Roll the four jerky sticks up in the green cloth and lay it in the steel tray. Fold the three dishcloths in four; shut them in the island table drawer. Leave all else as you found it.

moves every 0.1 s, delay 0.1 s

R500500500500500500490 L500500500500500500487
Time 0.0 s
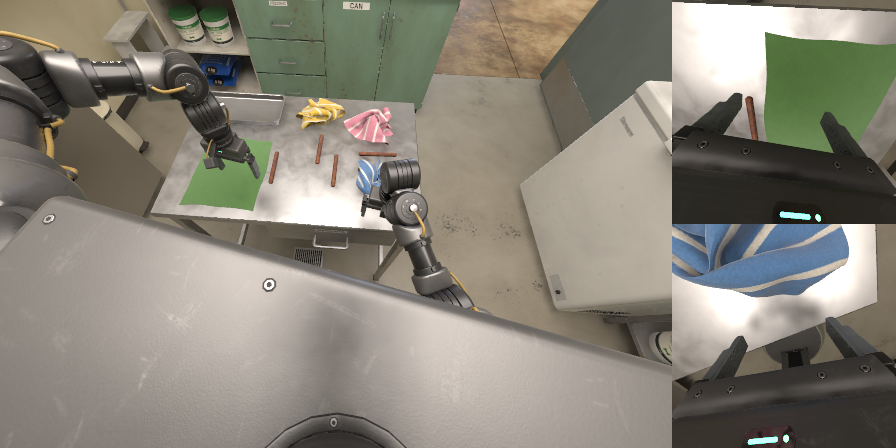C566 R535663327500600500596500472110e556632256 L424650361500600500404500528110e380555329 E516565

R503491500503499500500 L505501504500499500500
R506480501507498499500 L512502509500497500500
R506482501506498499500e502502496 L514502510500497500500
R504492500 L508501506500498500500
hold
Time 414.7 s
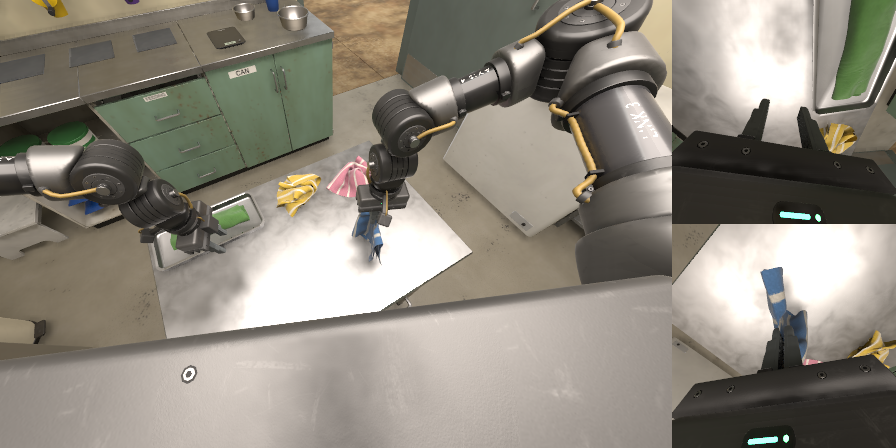C561 R529636328498600499401498488004e588539335 L424643315516598510487492599040e363549289 E493560

R531516500499500505500
R529516501500500507500
R527517501500500508500
R525517501499500508500
R524518501499500508500
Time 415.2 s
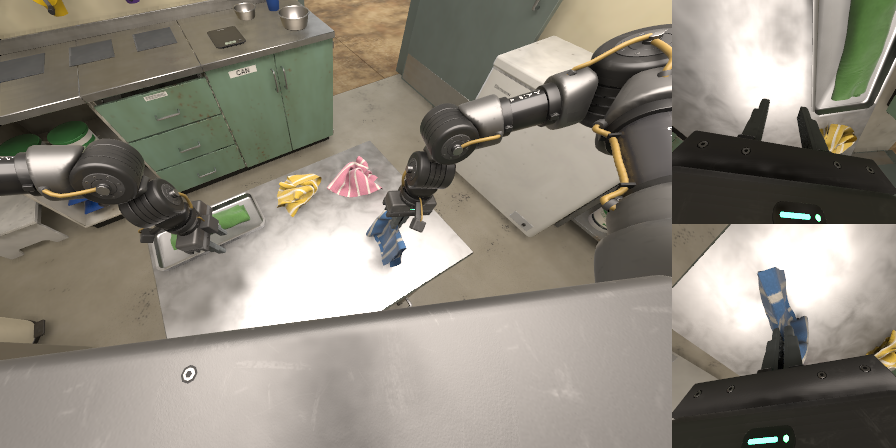C561 R544644328488599498401488488004e610548327 L425643315516598510487492599040e363549289 E493560

R522517503499500509500
R522518503499500509500
R523519503499500509500e528513479
R524520502499500510500e525511479
R525520503499500510500
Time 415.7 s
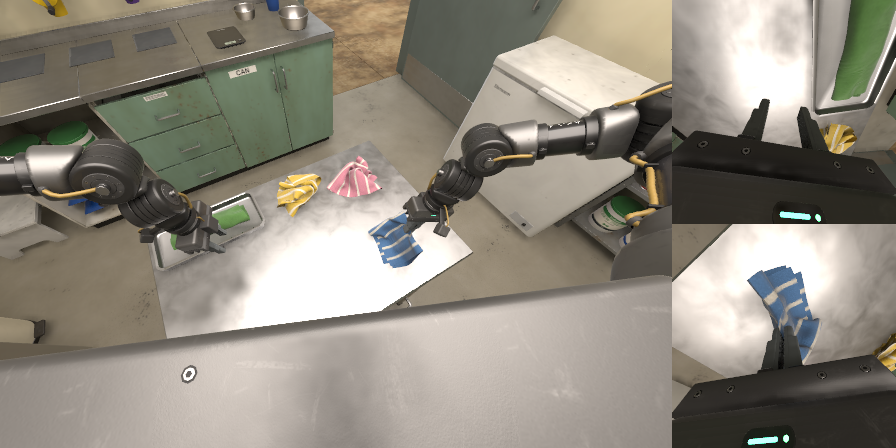C561 R555652329473596496404473488004e627555315 L424642315516598510487492599040e363549289 E493560

R525521503499501510500
R523521503499501510500
R521519502499500510500
R520516503499500510500
R519514503499500509500
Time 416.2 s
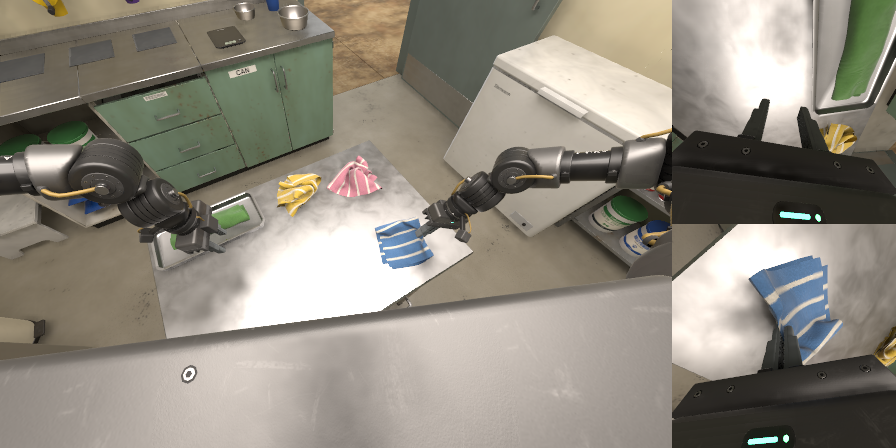C561 R566662330457590495411457489004e637561304 L424642315516598510487492599040e363549289 E493560

R517513503499500508500
R515513502499500508500
R514512502499500508500
R513510502499501508500
R508506501
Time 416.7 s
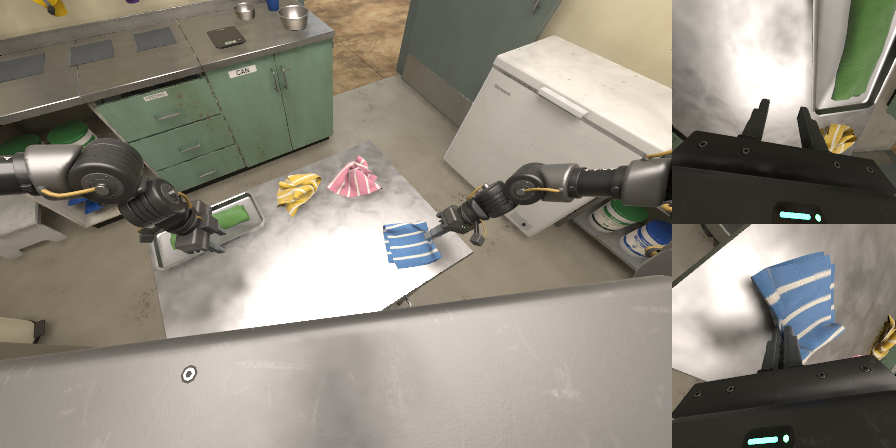C561 R574668331444583493418444490004e640565299 L424642315516598510487492599040e363549289 E493560

R504503500500500502500
hold
hold
hold
R501502501
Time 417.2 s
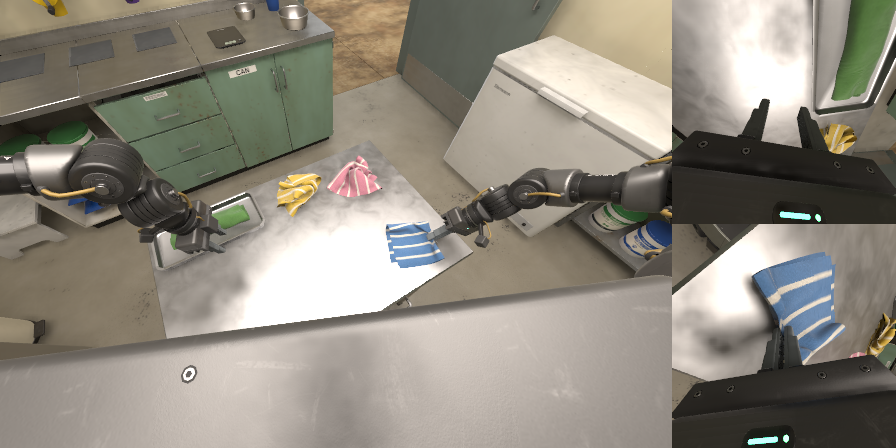C561 R575668331442581493419442490004e640565299 L424642315516598510487492599040e363549289 E493560

R501502501500500500510
R501501501500500500505
R502500500500500500510
R502500501
R503499501500500501509
R503498501
